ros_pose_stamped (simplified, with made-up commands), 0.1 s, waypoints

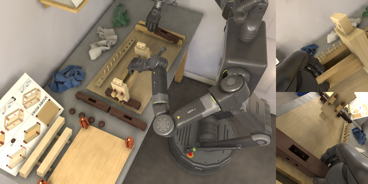R 483 -375 90, 3 -1 -100, 23 97 0, 30, tips 16 24 124, 20 69 125, 4 69 125, -12 68 122, -28 66 109. L 496 41 152, 17 -15 -98, -95 24 -20, 15, tips 15 -31 124, 21 -61 125, 4 -62 126, -13 -62 121, -27 -57 108. Base. Camera 245 868 1223, 16 -53 -83, -97 -25 -3
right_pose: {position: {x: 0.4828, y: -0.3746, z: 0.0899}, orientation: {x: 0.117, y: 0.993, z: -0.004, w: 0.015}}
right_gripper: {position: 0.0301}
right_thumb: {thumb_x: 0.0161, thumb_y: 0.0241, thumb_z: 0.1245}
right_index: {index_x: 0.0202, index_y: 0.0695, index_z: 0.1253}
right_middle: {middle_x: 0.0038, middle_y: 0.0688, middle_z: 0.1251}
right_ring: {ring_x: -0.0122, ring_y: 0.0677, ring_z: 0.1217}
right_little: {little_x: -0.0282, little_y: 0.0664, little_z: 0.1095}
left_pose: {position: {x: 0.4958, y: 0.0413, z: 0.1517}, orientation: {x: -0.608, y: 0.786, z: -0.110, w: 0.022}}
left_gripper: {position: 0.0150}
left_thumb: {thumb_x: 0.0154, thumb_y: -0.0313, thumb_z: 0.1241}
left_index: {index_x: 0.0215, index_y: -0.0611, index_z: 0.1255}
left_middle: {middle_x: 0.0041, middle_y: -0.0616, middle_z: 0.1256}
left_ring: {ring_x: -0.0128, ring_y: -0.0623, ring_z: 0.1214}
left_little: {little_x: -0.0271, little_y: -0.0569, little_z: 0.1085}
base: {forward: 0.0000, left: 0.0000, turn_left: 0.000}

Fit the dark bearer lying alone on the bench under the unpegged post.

right_pose: {position: {x: 0.4897, y: -0.3353, z: 0.0878}, orientation: {x: 0.124, y: 0.992, z: -0.002, w: 0.003}}
right_gripper: {position: 0.0158}
right_thumb: {thumb_x: 0.0153, thumb_y: 0.0551, thumb_z: 0.1134}
right_index: {index_x: 0.0201, index_y: 0.0523, index_z: 0.1203}
right_middle: {middle_x: 0.0040, middle_y: 0.0606, middle_z: 0.1221}
right_ring: {ring_x: -0.0118, ring_y: 0.0632, ring_z: 0.1206}
right_little: {little_x: -0.0280, little_y: 0.0648, little_z: 0.1093}
left_pose: {position: {x: 0.4957, y: 0.0440, z: 0.1555}, orientation: {x: -0.608, y: 0.786, z: -0.109, w: 0.025}}
left_gripper: {position: 0.0001}
left_thumb: {thumb_x: 0.0182, thumb_y: -0.0546, thumb_z: 0.1159}
left_index: {index_x: 0.0204, index_y: -0.0465, index_z: 0.1199}
left_middle: {middle_x: 0.0043, middle_y: -0.0558, middle_z: 0.1233}
left_ring: {ring_x: -0.0125, ring_y: -0.0604, ring_z: 0.1209}
base: {forward: 0.0000, left: 0.0001, turn_left: 0.000}
